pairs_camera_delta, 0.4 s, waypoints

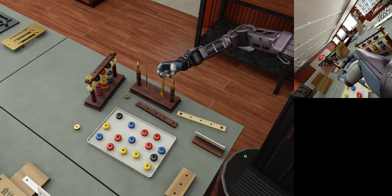R 66 -90 1152, -35 71 -61, -94 -26 24, 0, tips 14 30 91, 16 43 92, 6 37 58, -8 34 51, -18 34 47. Base. Camera 1061, -1 -66 -75

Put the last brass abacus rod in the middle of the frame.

position x=-26 y=-44 z=+87 rotation rx=+0.0 ry=+10.6 rz=+12.7 thumb thumb_x=+1 thumb_y=+3 thumb_z=-1 index index_x=+0 index_y=-3 index_z=-2 middle middle_x=+0 middle_y=+0 middle_z=+0 ring ring_x=+0 ring_y=+0 ring_z=+0 little little_x=+0 little_y=+0 little_z=+0 | base forward=+0 left=+0 turn_left=+0.0
